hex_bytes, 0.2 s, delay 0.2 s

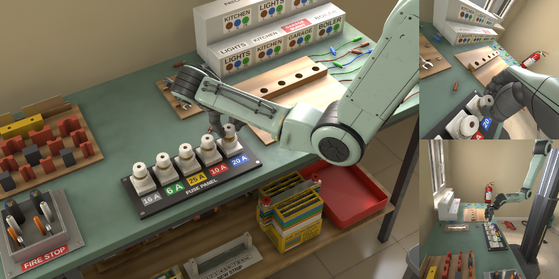R -6 886 907, 0 100 0, 74 0 67, 25, tips 20 34 149, 31 77 150, 8 78 150, -13 52 67. Base. Camera 975, -4 71 70, 100 6 0

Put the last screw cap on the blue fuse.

800800800800800800EA57F07B281B80483080C80781E80E800800800800800800
